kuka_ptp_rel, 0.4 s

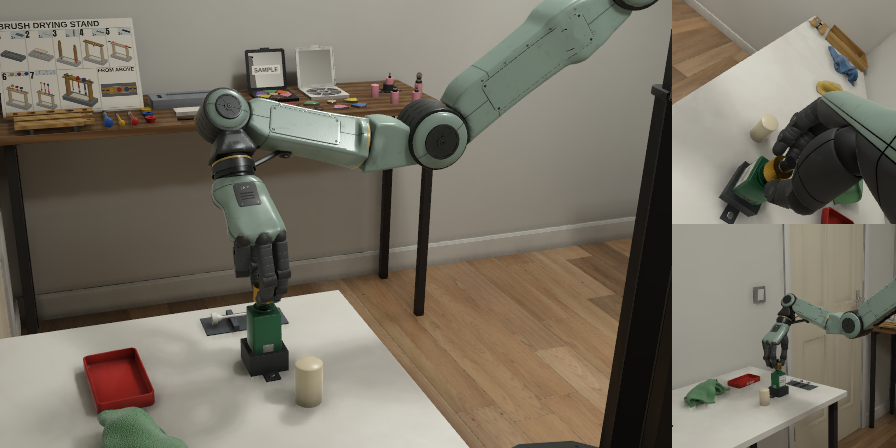R joints -9 46 58 38 -106 -87, 678 215 134, -1 0 -100, -27 96 0, 31, tips 19 30 149, 31 80 149, 9 80 150, -13 52 67. Torso joints 635. Camera 720 1358 685, -12 -92 -37, -99 12 2

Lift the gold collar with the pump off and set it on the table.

PTP_REL {A1 -0.33, A2 -11.11, A3 20.89, A4 -6.32, A5 10.35, A6 30.83}
GRIP(31.5)
SET_thumb({thumb_x -0.2, thumb_y 1.0, thumb_z -0.1})
SET_index({index_x 0.0, index_y -0.7, index_z 1.0})
SET_ring({ring_x 0.0, ring_y -3.6, ring_z 10.8})
